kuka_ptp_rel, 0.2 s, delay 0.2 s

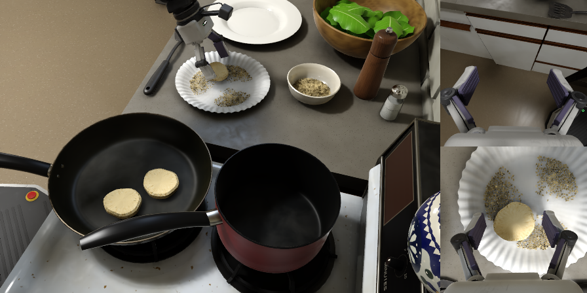R joints 90 -9 44 -46 -38 -87, 761 -241 38, 33 -39 -86, -76 -65 1, 81. L joints 132 32 120 133 -31 -17, 593 297 221, 69 -38 -62, -54 -84 -8, 96. Torso joints 845. Camera 382 -922 647, 32 56 -76, 88 -48 2

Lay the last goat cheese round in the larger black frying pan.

R: PTP_REL {A1 -0.07, A2 0.03, A3 -0.15, A4 0.08, A5 -0.04, A6 -0.13}
L: PTP_REL {A1 -0.02, A2 -0.10, A3 -0.03, A4 0.02, A5 -0.01, A6 0.07}
